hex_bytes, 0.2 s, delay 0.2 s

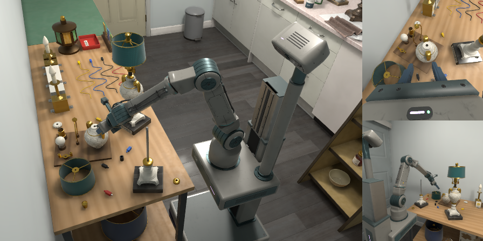R -290 978 1013, -48 77 42, 65 -2 76, 48. Base. Camera 1204, 4 67 74, 100 -5 0

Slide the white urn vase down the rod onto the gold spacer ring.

7E08428E78228047E98F3800800800
